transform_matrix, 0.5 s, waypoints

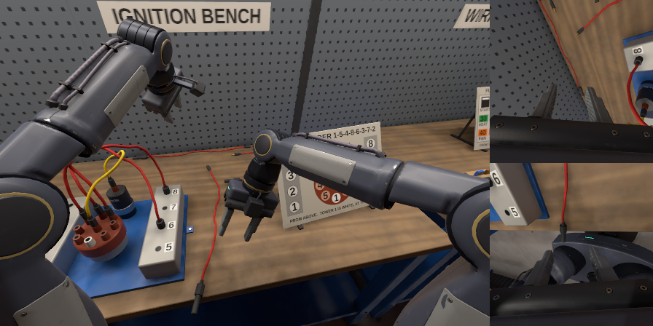R 343 26 1017, -31 37 -88, 5 -91 -40, 54. L 598 207 1211, 60 13 -79, -78 33 -54, 43. Base. Camera 60 1 1434, 80 1 -60, 1 -100 0
right matrix: 0.951 0.048 -0.305 0.343 0.165 -0.914 0.370 0.026 -0.261 -0.402 -0.877 1.017; gripper: 0.054
left matrix: -0.195 -0.776 0.600 0.598 -0.934 0.334 0.128 0.207 -0.300 -0.535 -0.790 1.211; gripper: 0.043
base: 0.000 0.000 0.000

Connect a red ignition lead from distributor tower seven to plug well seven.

right matrix: 0.778 -0.296 -0.554 0.307 -0.116 -0.935 0.336 0.076 -0.618 -0.197 -0.761 0.979
left matrix: -0.481 -0.595 0.644 0.710 -0.582 0.766 0.272 0.185 -0.655 -0.244 -0.715 1.038
